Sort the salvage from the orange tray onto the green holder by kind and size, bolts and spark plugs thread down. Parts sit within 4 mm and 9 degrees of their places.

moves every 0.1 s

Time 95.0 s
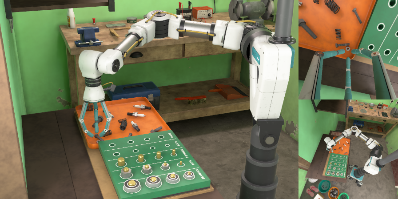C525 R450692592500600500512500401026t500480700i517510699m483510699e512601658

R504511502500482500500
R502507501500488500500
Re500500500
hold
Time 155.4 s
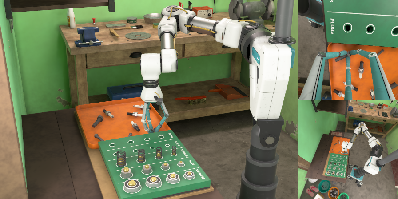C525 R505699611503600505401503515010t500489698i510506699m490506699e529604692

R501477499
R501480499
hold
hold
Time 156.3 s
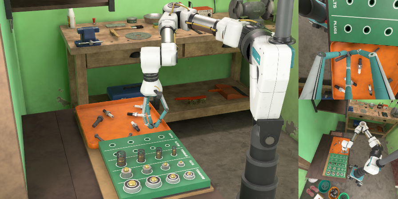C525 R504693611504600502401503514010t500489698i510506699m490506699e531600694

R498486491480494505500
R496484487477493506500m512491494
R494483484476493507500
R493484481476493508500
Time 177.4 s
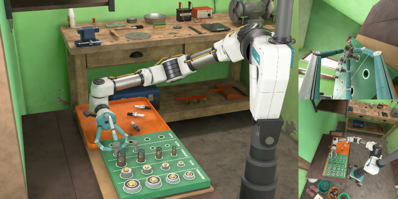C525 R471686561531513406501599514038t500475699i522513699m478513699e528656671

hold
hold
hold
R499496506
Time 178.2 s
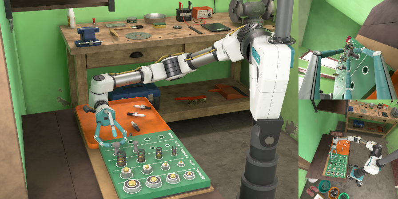C525 R470684565531515406496599515037t500475699i522513699m478513699e529655673

R503490505504497520500t500502500i498499500m501499500
R504490506505495523500t500504500i496498500m503498500
R504490507505494524500t500504500
R504491508506494525500t500504500i496498500m503498500
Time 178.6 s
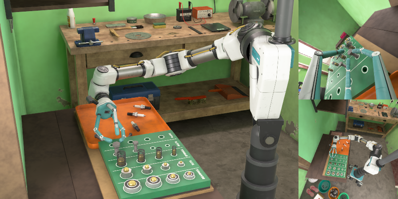C525 R471682567530527409471594519030t500479699i518511699m481511699e529651677

R504493509506493525500t500504500i496498500m503498500e501485514
R505493510506492524500m503499500e501484514
R505494510506491524500m503499500
R505495510506491523500t500503499i496497499m504498499
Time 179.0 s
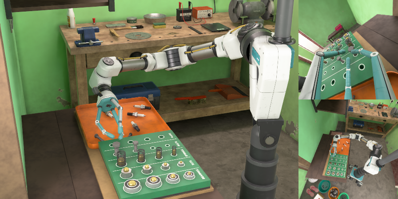C525 R472681571529541413446581521022t500483699i515509699m484509699e529646682

R505495511506490523500t500501500i500499500m500500501
R505496512506489523500t500502500i498498500m502499500
R506497512506488522500t500499501i502501501m500500501
R506497513507488522500
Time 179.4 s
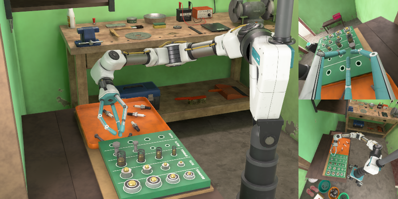C525 R473681576526554420425564518019t500484699i514507699m486508699e530643685

R506498513507487522500
R506498513507487521500
R506499513507486521500
R506499513507485520500
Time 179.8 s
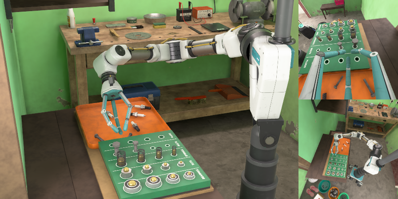C525 R474682581523565428410543509020t500484700i515508700m485508700e531640688

R506500513507484520500
R506501513508484519500e501489506
R506501513508484518500e502490507
R506501514508483518500e501489506
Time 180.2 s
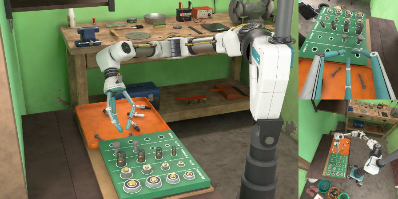C525 R476683586520576438403522495020t500484700i515508700m486508700e531637690

R507502513508483517500
R507502513508482517500
R506502513509482516500
R506503513509481515500
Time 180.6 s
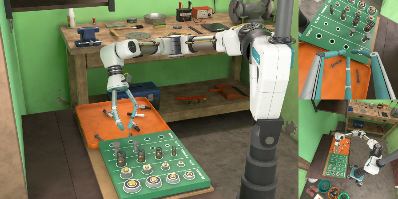C525 R477685591517584448403505477020t500484700i515508700m486508700e532634691

R506503512509480515500
R506504511509480514500
R506504511509480514500
R506505511510480513500
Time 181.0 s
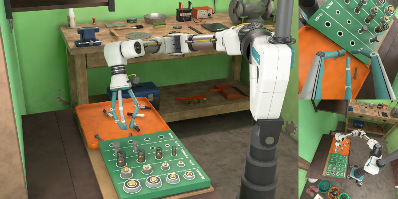C525 R479687596513591460410494456020t500484700i515508700m486508700e531633692

R506505511510479512500
R506505510510479511500
R506505509510479511500
R505505508511479510500
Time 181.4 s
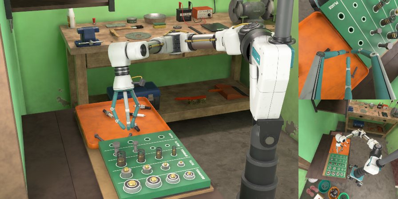C525 R480689601509596473424489436020t500484700i515508700m486508700e531631691

R505506508511478509500
R505506507511478508500
R505507507511478508500e495494495
R505507505512478507500e494492495
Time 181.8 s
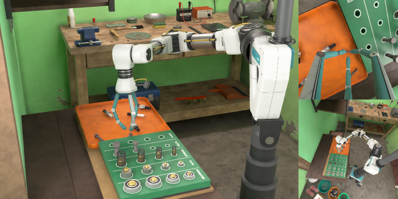C525 R481692604505599486443491418020t500484700i515508700m486508700e529630690

R504506504512478506500e493494493
R503506502511480505500
R503505502509484504500
R502503501506489503500
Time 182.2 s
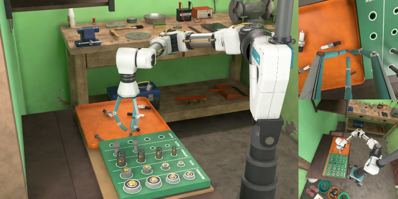C525 R482694606501600498462499408020t500484700i515508700m486508700e527628687

hold
hold
R501499499500500500500
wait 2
R501504499
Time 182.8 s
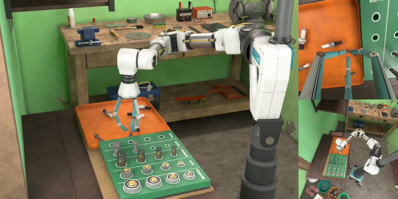C525 R482694607500600500465500406020t500484700i515508700m486508700e526628686

R501509499
R501513499
R501514499
R501513499
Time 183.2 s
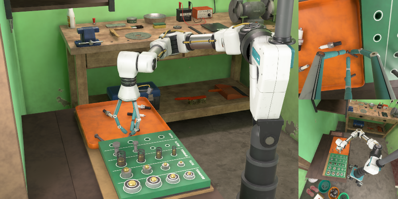C525 R481698607500600500465500406020t500484700i515508700m486508700e527630686

R501510499
R500506499
hold
R501500499
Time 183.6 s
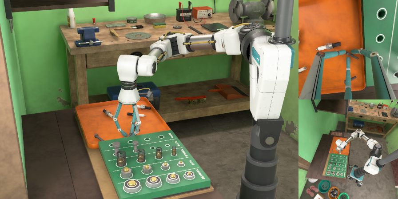C525 R481701607500600500465500406020t500484700i515508700m486508700e527631686

Rt500503500i497499500m502499500
Rt500505500i495498500m504497500
Rt500505500m504497500
Rt500505500i496498500m504497500
Rt500505500i496497500m505498500
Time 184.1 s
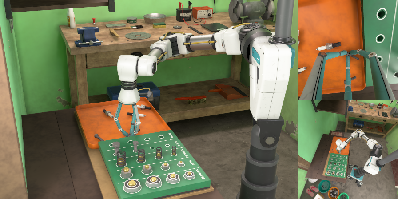C525 R482701607500600500465500406010t500489700i510506700m490505700e527632686

Rt500505500i496497500m505498500
Rt500503499i497498499m504498499
Rt500507497i491495496m508495496
Rt500511495i486492493m513492493
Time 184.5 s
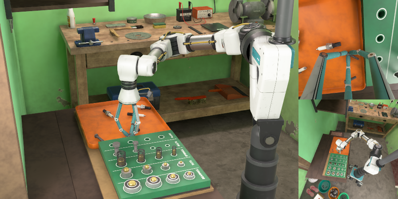C525 R482701607500600500465500406006t500491700i509505700m491505700e527631686

Rm514492493
Ri487492494m513492494
R501495499
R501489499
R501481499
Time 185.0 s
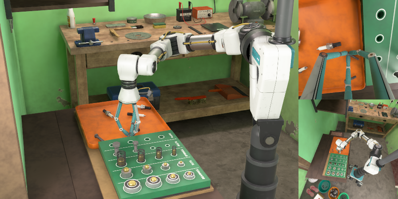C525 R482699607500600500465500406005t500492699i508505699m492505699e527631686

R501476499
R501480499
hold
hold
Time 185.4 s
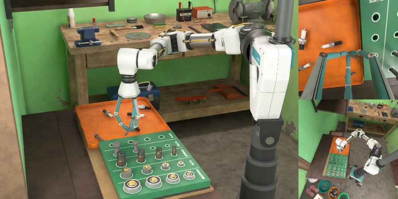C525 R482694607500600500465500407005t500492699i508505699m492505699e526629686

hold
hold
R501497499499503498500
R502496498496507497500
R503493497494513494500
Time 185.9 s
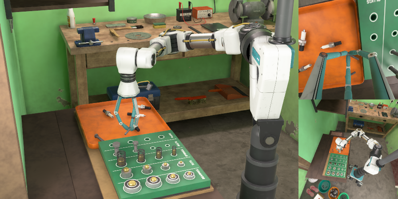C525 R482693606502600498461499408005t500492699i508505699m492505699e526628686

R505492497491517492500
R506490496490519490500
R507490495490520489500
R509490493491520488500e506500508
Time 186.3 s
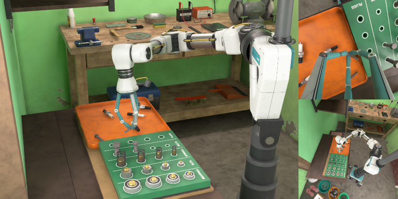C525 R484690604511598486442495418005t500492699i508505699m492505699e528629689

R510490492491521487500e506500508
R510490491492520486500
R511490492492520486500
R511491491492519485500
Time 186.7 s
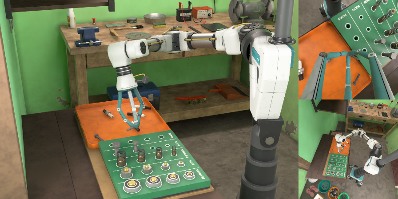C525 R488687601521594474425498434005t500492699i508505699m492505699e530629691

R512491491493519485500
R513492490493519484500
R513493489494519483500
R514493489494518482500
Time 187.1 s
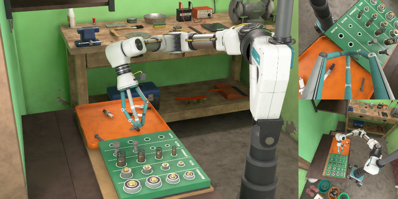C525 R492685597530587461413508451005t500492699i508505699m492505699e532631693

R514493489495518482500
R514493488496517482500
R514494488496517481500
R515495488496516480500
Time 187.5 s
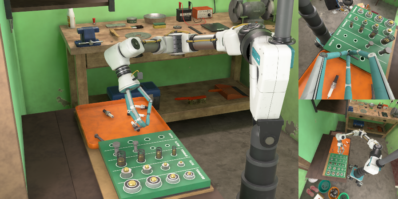C525 R497682593539578451409525467005t500492699i508505699m492505699e533633694

R515495488496515480500
R515496488497515480500
R515496488498514479500
R515496487498514478500e505506503
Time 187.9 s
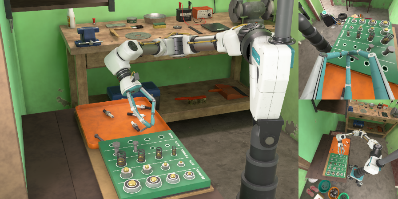C525 R502680589546566441412544481005t500492699i508505699m492505699e535635695

R515497487498513478500e504506502
R515498488498512478500
R514499488499512478500
R514500488499511477500
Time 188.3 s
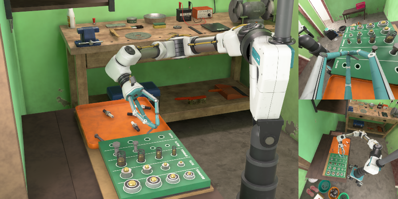C525 R507679585552553433424564492005t500492699i508505699m492505699e536638695

R514501488500510477500i488491494m512491494
R514501489500510476500
R513502489500509476500
R513503489500508476500
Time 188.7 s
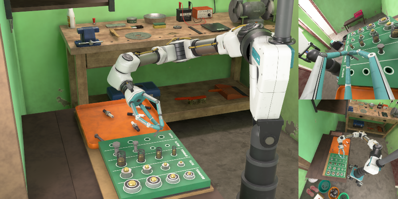C525 R511679581557538427443582499005t500491699i508505699m492504699e538641695

R512504490500507476500
R512505490500506475500
R511506491500506475500
R510508492501505475500e502514493
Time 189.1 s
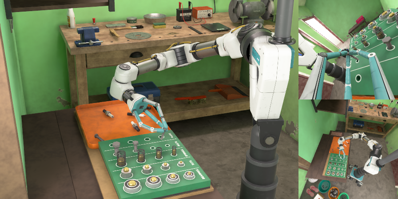C525 R515680578560522423468595502005t500491699i508505699m492504699e539646694

R508508493501504476500
R507508494501503478500e503517492
R505507495501502482500e505522491
R504505496501501488500
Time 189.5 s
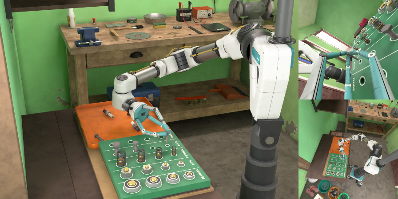C525 R517682576561509421491600504005t500491699i508505699m492504699e540651691

hold
hold
hold
hold
R503501499501500505500
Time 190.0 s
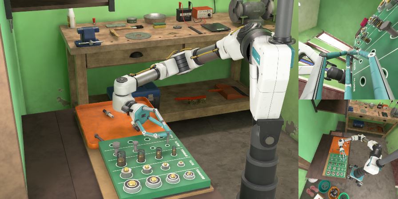C525 R517682576561507421494600504005t500491699i508505699m492504699e540654690

R504503499503500509500
R504505499503500509500
R503505499
R502506499
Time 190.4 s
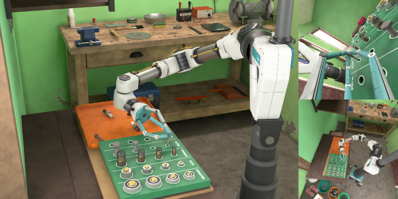C525 R518684576560514422486599507005t500491699i508505699m492504699e541653692

R501507499
R501508499
R501508499
R501508499
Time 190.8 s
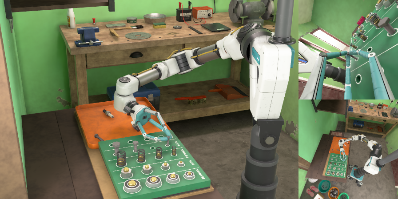C525 R518687576560514422486599507005t500491699i508505699m492504699e541654691

R501508499
R501506499
Ri489490495m512492495
hold
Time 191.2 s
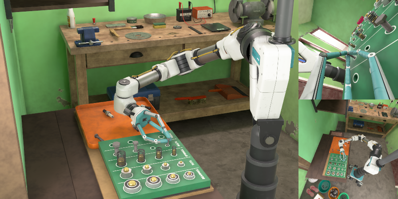C525 R518689576560514422486599507005t500491699i508505699m492504699e541655690

hold
Rt500508497i491493496m509494496
Rt500503499i497498499m503498499
Rt500499500i501500500m499500500
Rt500499500i501501500m499501500
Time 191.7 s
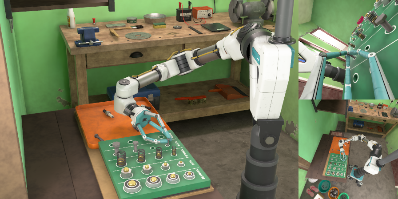C525 R518689576560514422486599507007t500490699i509505699m491504699e541655690

Rt500498500i502501500m499501500
Rt500498500i502501500m498501500
Rt500495500i505502500m495503500
Rt500495500i504502500
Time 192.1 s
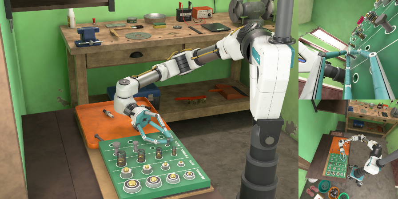C525 R518689576560514422486599507014t500487699i512507699m488506699e541655690

hold
hold
Rm500501500
hold
